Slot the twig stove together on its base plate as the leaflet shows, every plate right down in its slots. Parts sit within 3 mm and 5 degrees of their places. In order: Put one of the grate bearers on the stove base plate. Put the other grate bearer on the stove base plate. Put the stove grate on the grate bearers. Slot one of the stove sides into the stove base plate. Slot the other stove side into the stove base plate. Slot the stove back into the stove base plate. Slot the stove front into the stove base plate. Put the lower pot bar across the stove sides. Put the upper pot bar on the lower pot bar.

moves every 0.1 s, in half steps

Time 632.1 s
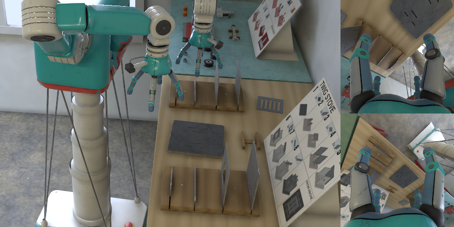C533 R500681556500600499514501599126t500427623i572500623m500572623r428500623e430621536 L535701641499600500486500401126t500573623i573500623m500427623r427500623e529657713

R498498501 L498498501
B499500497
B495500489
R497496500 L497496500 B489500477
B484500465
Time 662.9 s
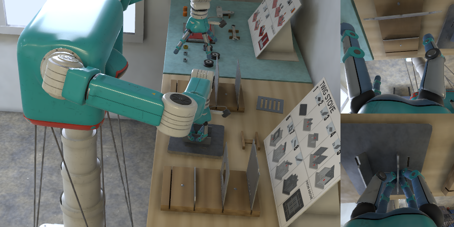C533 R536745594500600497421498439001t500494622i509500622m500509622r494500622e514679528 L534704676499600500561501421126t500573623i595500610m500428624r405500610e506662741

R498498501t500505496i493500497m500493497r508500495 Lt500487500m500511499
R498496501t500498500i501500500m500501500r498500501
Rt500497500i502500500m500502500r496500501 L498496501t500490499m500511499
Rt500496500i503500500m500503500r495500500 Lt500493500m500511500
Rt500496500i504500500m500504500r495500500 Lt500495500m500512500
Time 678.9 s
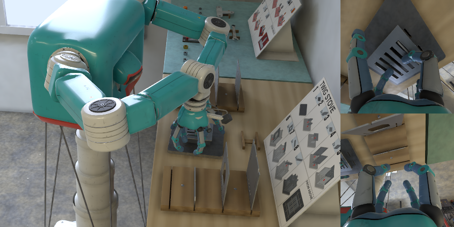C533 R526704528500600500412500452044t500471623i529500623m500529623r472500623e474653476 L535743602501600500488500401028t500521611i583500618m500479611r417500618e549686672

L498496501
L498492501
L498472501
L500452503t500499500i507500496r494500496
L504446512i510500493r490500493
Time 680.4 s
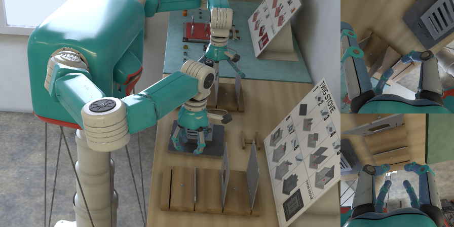C533 R526704528500600500412500452044t500471623i529500623m500529623r472500623e474653476 L551711643500600500488500401028t500521611i596500609m500479611r407500611e545666713

L529454582501500502500
L524462569r498500498
L518470553r498500498
L509482530
Lr498500498
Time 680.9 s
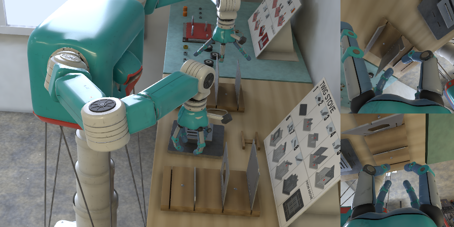C533 R525704528500600500412500452044t500471623i529500623m500529623r472500623e474653476 L556704657500600500488500401028t500521611i596500609m500479611r409500613e538660726

Lr498500498
hold
hold
Lt500505504i497500502m500495504r499500499
Lt500517511i490500507m500480512r505500503
Lt500536513i483500511m500462513r512500507
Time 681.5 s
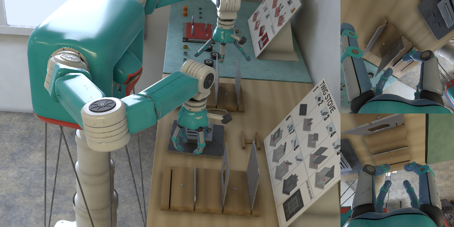C533 R525704528500600500412500452044t500471623i529500623m500529623r472500623e474653476 L556704657500600500488500401039t500526616i592500612m500474616r412500615e538660726

Lt500541508i481500511m500455507r515500507
Lt500535502i485500509r511500505
Lt500520498i491500505m500481498
Lr501500500
hold
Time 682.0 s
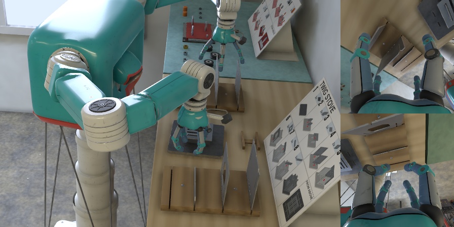C533 R525704528500600500412500452044t500471623i529500623m500529623r472500623e474653476 L556704657500600500488500401126t500572624i574500623m500428623r428500624e538660726

R501498502 L498496501t500497500i496500500m500503500r503500500
R520498503500496500500 L498494504500496500500t500488500i488500500m500512500r511500500
R543498509500492500500 L499492508500494500500r511500500
R568500513500490500500 L500490510500490500500t500490499i490500499m500510499r510500499
R588500516500486500500 L499488513500486500500t500494499i490500499m500510499r510500499
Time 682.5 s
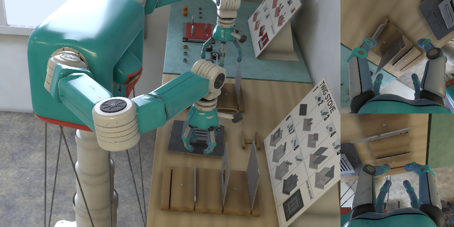C533 R535704529500600500415500448044t500471623i529500623m500529623r472500623e481655480 L556703658500600500493500400107t500560623i561500623m500440624r439500624e537660727

R597500519499484498500 L499486516500484500500t500495500i489500500m500510500r510500500
R600500520499484498500 L498484518500482500500t500495500i488500500m500511500r511500500
R599500518499486498500 L498482521499480498500t500494500i487500500m500512500r512500500
R596500518499486498500 L496480522499476498500t500493500i488500500m500511500r511500500
R579500515499486498500 L496482522500476500500t500492500i488500500m500512500r512500500
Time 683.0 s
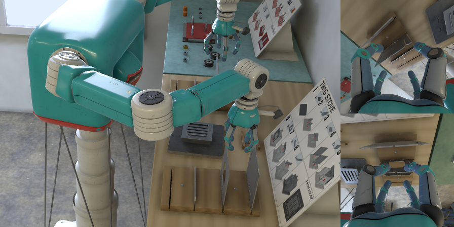C533 R562705534499600500423499436044t500471623i529500623m500529623r472500623e500658496 L556699663500600500511500401082t500551623i544500623m500455623r455500623e533657731

R560500512500490497500 L496482522500476500500t500492500i488500500m500512500r512500500
R533498506500494497500 L498484521500476500500t500492500i488500500m500512500r512500500
L497488520500476500500t500490500i495500500m500505500r505500500
L496494515500476500500t500488500i495500500m500506500r506500500
L498498514500476500500t500488500i497500500r504500500
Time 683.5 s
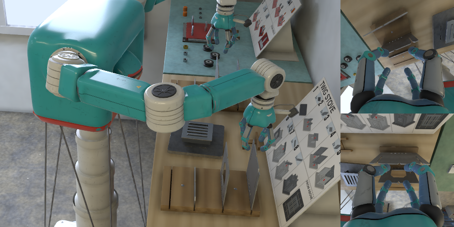C533 R570705535500600500427500432044t500471623i529500623m500529623r472500623e505658503 L556696669500600500533500406056t500537623i532500623m500468623r467500623e529654735

L498502511500476500500t500497499i493500498m500507498r507500498
L500506510500478500500t500490496i481500493m500519493r519500493
L499512508500478500500t500497499i497500499m500504499r504500499
L497514507500476500500t500490498i491500497m500509497r510500497
L498518504500478500500t500504502i508500503m500492503r493500503
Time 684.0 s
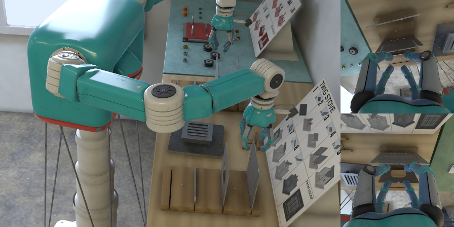C533 R570705535500600500427500432044t500471623i529500623m500529623r472500623e505658503 L556699671500600500553500415033t500527621i521500620m500479621r479500621e527655737

L498520501499480498500t500502502i508500503m500492503r492500503
L497518500499482498500m500491503r491500503
L497514500500484500500
L497512500500488500500
L500508500500492500500
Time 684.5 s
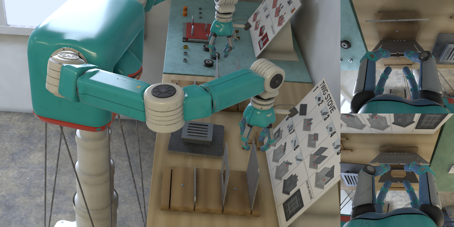C533 R570705535500600500427500432044t500471623i529500623m500529623r472500623e505658503 L556704671500600500566500425043t500529623i528500623m500472623r472500623e527656738

L498502501500496500500
hold
L498498501
hold
hold
hold
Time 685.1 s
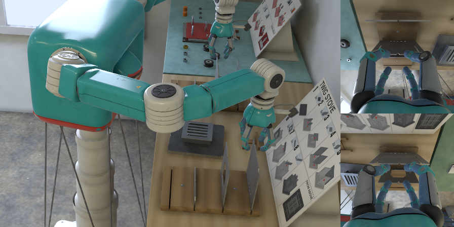C533 R570705535500600500427500432044t500471623i529500623m500529623r472500623e505658503 L556705671500600500568500426043t500529623i528500623m500472623r472500623e527657738

L496524498t500495500i495500500m500505500r505500500
L498552497
L498574497t500495500i495500500m500505500r505500500
L499580498t500495500i495500500m500505500r505500500
L497574500t500495500i495500500m500505500r505500500e503528498
